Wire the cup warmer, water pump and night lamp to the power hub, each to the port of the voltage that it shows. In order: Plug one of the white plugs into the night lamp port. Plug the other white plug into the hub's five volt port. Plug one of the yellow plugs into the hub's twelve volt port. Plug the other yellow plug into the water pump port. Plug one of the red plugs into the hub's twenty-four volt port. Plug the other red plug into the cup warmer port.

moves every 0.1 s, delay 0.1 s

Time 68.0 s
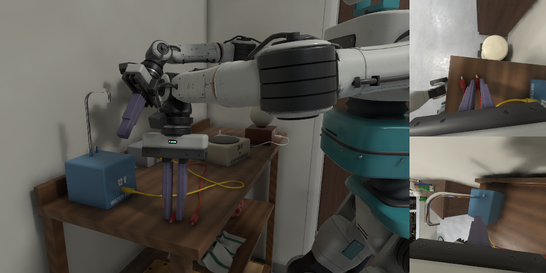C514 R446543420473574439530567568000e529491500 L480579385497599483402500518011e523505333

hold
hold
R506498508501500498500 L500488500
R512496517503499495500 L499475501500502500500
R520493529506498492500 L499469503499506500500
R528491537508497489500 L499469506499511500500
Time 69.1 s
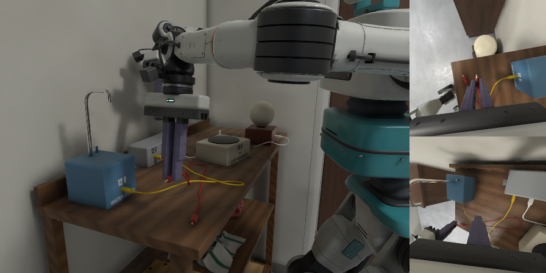C514 R469536450502589454541541582000e536479514 L479557391492599485414500550011e521494336

R527491537507496489500 L498478510500517500500
R520493526505497491500 L498479510500518500500
R512496516504499494500 L497479511500518500500
R505498507 L498481509500515500500
L499485507500512500500
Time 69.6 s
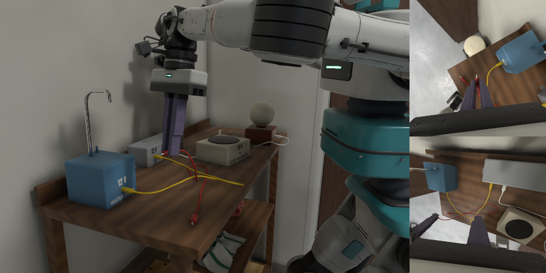C514 R478532463515591462542529586000e538476516 L478545397487598488434500575011e521489338

L499491504500507500500
hold
hold
hold
B500500497
B500500488
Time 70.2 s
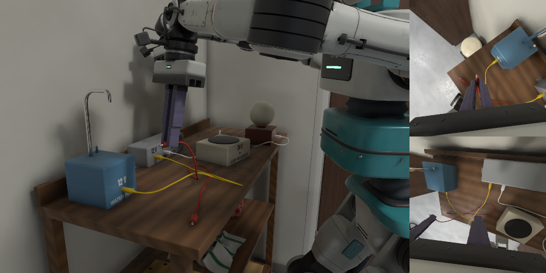C514 R478532463515591462542529586000e538476516 L478543398486598489439500579011e521488339

L500500501 B500500474
R501500501 B500500461
R501500502 L500500502500501500500 B500500450
B500500440
L500500501 B500500433
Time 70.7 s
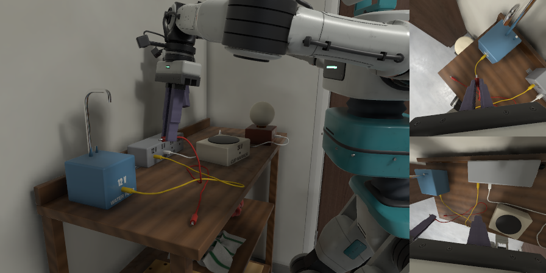C514 R484532477511591461551529581000e549476524 L476543413485599491448500586011e512488350

B500500428
R501500500 B500500426
B500500426
R500500500 B500500429
B500500434
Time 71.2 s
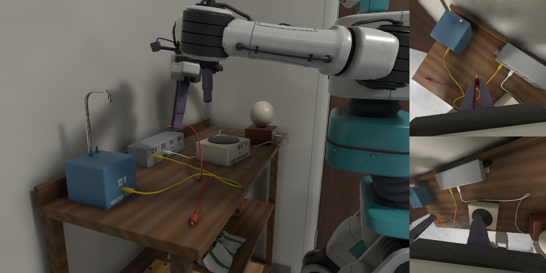C514 R506532513499591459573529562000e585476539 L479543454483599495476500597011e494488386

B500500442
B500500452
B500500464
R499500499 B500500477
L500500499 B500500490
